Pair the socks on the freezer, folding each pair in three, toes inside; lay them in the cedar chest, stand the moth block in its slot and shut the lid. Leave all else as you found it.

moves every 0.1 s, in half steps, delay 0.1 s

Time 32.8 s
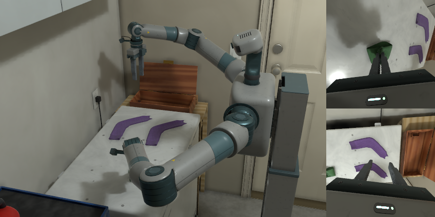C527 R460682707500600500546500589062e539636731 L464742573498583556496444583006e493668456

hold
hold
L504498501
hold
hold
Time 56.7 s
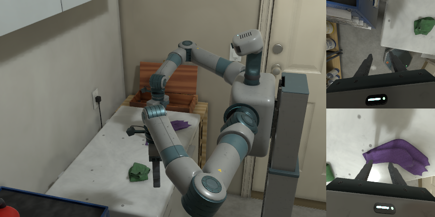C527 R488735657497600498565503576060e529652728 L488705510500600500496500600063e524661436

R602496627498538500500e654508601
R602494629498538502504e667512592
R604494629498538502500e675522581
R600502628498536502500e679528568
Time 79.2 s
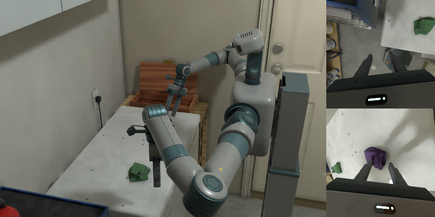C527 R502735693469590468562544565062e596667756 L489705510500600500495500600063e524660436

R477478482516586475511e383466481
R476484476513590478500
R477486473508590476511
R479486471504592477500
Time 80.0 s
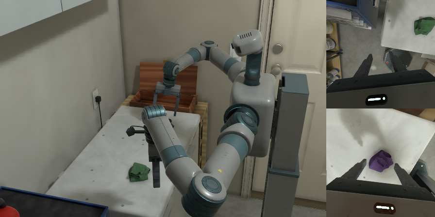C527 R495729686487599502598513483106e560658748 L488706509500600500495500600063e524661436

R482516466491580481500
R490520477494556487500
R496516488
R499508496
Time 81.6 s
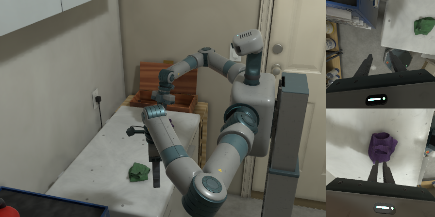C527 R487739673482596478578500438016e559668748 L488706509500600500495500600063e524661436

R545506553
R546506555
R546508555
R546510555
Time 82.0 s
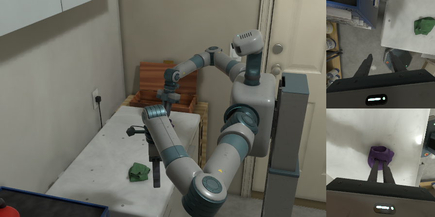C527 R495741682481596477578500438016e570668752 L489706509500600500495500600063e524661436

R546506555502500498511
R541488550507500495500
R533466541513500490531
R512454514520500485500
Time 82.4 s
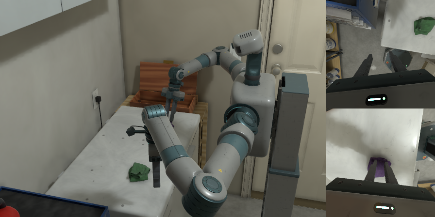C527 R501741691483596479578500438041e581669754 L489705510500600500495500600063e524661436

R492456487523500482532
R472464462523500482500
R459474448521500482531e365466455
R456480442520500485500e366466447
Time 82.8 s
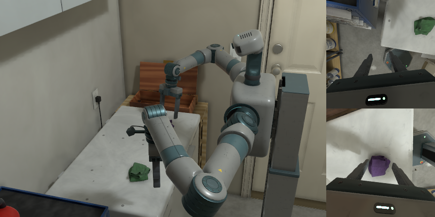C527 R500735689492599490578500438102e572665752 L488706509500600500495500600063e524661436

R458482444518500487503
R471486458513500490500
R484490476507500495500
R494496491
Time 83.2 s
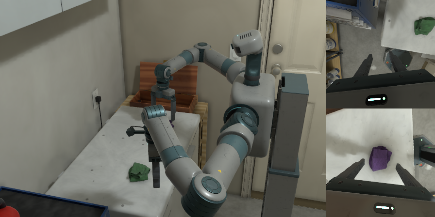C527 R493732681500600499578500438120e552660744 L488706509500600500495500600063e524661436

hold
hold
hold
hold
R502530500
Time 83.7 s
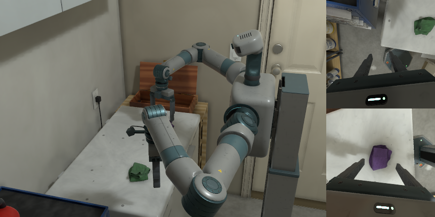C527 R493732680500600500578500438120e550659743 L488706509500600500495500600063e524661436

R502560502
R504576501
R502572502
R502566502
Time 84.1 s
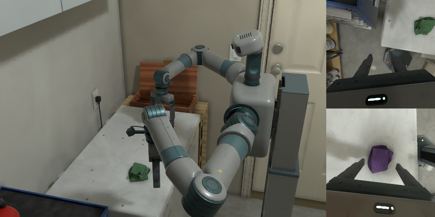C527 R493741680500600500578500438120e549663743 L488706509500600500495500600063e524661436

R502560500500500502460
R502542500500500500460
R502522500500500500460
R502508502500500500460
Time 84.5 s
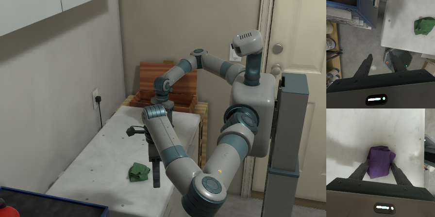C527 R493750680500600500578500438072e549669743 L488706509500600500495500600063e524661436

R502502502500500502490
R504500499500500500490
R504500499500500500490
R502500500500500500490
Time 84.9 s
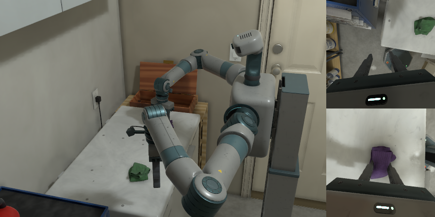C527 R493750680500600500578500438035e549669743 L488706509500600500495500600063e524661436

R502500502500500500496
hold
hold
R502500500500500500497
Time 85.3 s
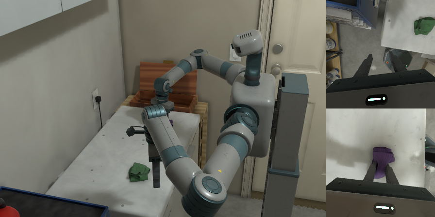C527 R493750680500600501578500438030e548669743 L488706509500600500495500600063e524661436

hold
hold
R502494500
R502464502e500476498
R503428504e504458501
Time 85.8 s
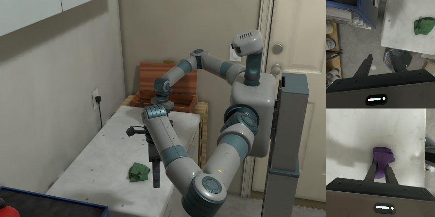C527 R493750680500600501578500438028e548669742 L488706509500600500495500600063e524661436

R500400514500498500503e513446506
R501396532500496500500e524448510
R500418573500492500500e548464523
R498446614500488500497e570480533
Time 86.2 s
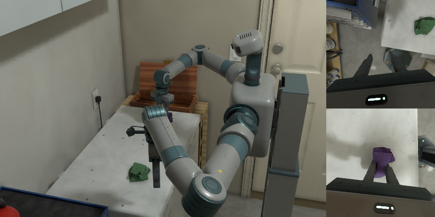C527 R493737682500600501579500438031e550662743 L488706509500600500495500600063e524661436

R497474644500484500500e583498537
R495490659500482500500e580504533
R496500663500482500500
R496502663500480500500
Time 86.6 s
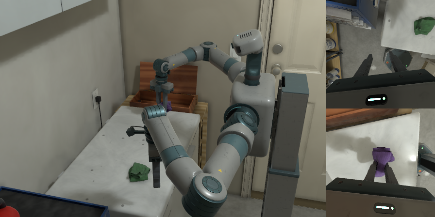C527 R492731702500600500583500445028e563660749 L488706509500600500495500600063e524661436

R496504665502480500500
R496504665502480500500
R496504665502482500503
R494504665502482502500e519502505
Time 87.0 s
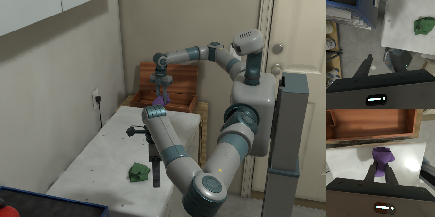C527 R491731729500600500589499454028e573662752 L488706509500600500495500600063e524661436

R494504665502482502497
R494502665502480502500
R494502665502480502500
R495502657502482502500
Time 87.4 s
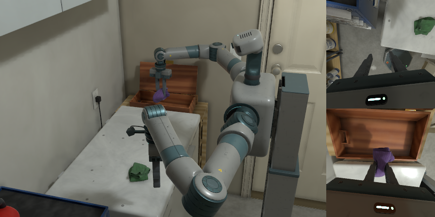C527 R490732756500600499593499464028e575663753 L488706510500600500495500600063e524661436

R497502616504486501500
R497500569
R499498529
hold
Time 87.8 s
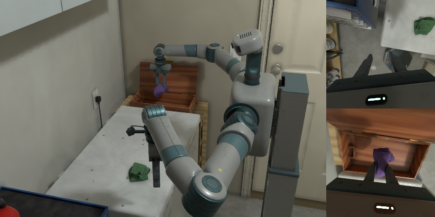C527 R490733777500600499596500472028e571664752 L488705510500600500495500600063e524661436

R500498502
R500498500500500500500
hold
hold
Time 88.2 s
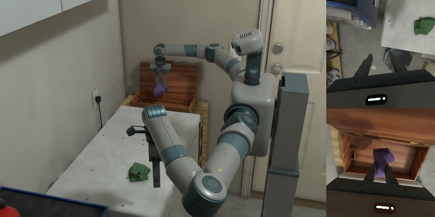C527 R490733778500600500596500473028e571664752 L488705510500600500495500600063e524661436

hold
R501534496
R501570494
R501600494
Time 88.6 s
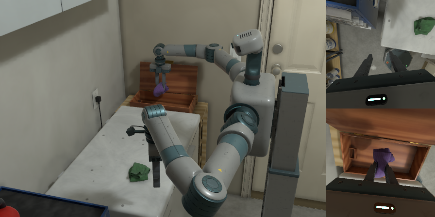C527 R489734778500600500596500473028e570664752 L488705510500600500495500600063e524661436

R499608494e489538496
R499606494
R501600494
R501584494
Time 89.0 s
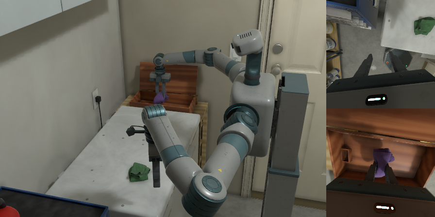C527 R489751777500600500596500473028e569670751 L488706510500600500495500600063e524661436

R504568497
R502542498
R502520500
hold
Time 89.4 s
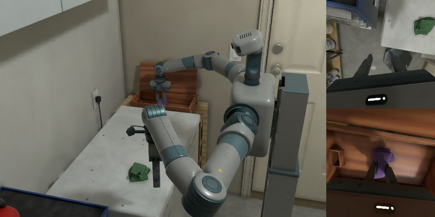C527 R489763777500600500596500472028e568675751 L488705510500600500495500600063e524661436

hold
hold
hold
R502498498500500500540
R502498498500500500540
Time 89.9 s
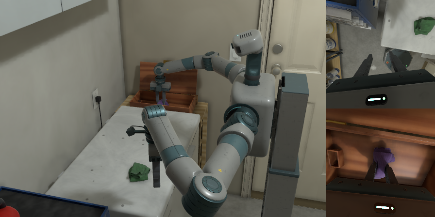C527 R489764777500600500596500473028e567676751 L488706510500600500495500600063e524661436

R502498500500500500540
R502498500500500500534
hold
hold
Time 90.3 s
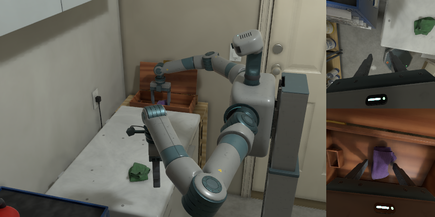C527 R489764777500600500596500473094e567676751 L488706510500600500495500600063e524661436

R502490498500500500504
R502450500
R502402500500500500504
R500364500
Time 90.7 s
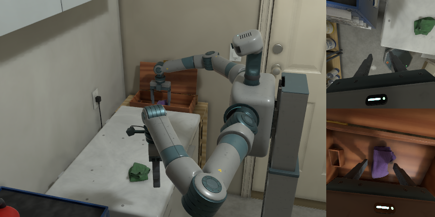C527 R489761777500600500596500473103e568675751 L488706510500600500495500600063e524661436

R501350494500500500503
R499356468e511442502
R496374436500498500500e506444501
R488412390500494500500 Le500496500
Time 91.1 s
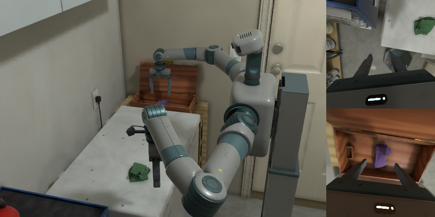C527 R489738774500600500596500473105e571666752 L488705510500600500495500600063e524661436

R486448354500492500500
R482476329500492498500
R483490318500492498503
R482496316498492498500
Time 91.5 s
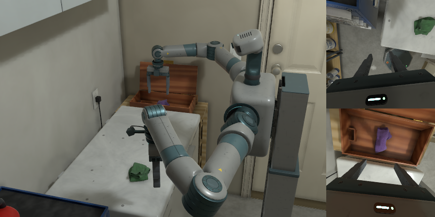C527 R486729751500600501597501476105e571660752 L489706509500600500495500600063e524660436

R482498314498492500503
R482498314498492500500
R482498313498490500500
R480498313498490498500
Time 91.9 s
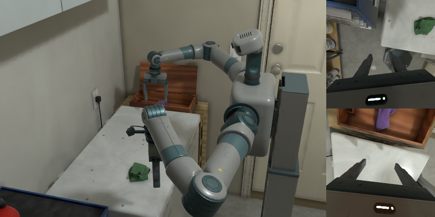C527 R482728722500600502598501481110e564659749 L488706509500600500495500600063e524660436

R480498313498490498500e401492451
R480498315498492500500e395486442
R482498316498492500503
R482498316498492500500
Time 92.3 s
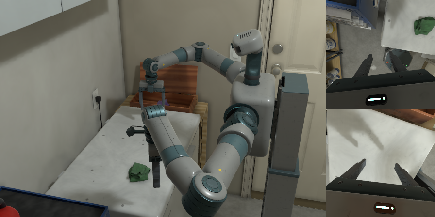C527 R478728692500600502599500486110e549658742 L488706509500600500495500600063e524661436

R482496316498490500500
R482498316498490500500
R483498318498490500500e390490394
R483498318498492500500
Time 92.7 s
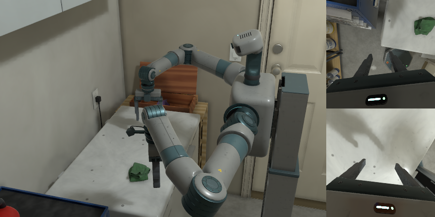C527 R474728662500600501600500491113e530657729 L488706509500600500495500600063e524661436

R483496318498492500503
R482496316498492500500
R483496318498492500500
R483496318498490500500
